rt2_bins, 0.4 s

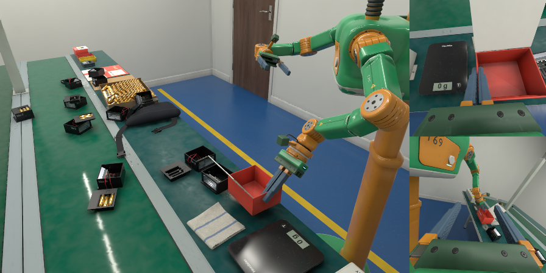R 320 -61 314, -37 93 -7, 87 37 32, 80. L 301 391 84, 50 49 -71, 71 -70 1, 2. Camera 270 1046 640, 26 -83 -49, -96 -28 -4

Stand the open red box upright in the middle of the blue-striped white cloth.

0 128 128 128 128 128 128 0 166 175 127 128 128 144 244
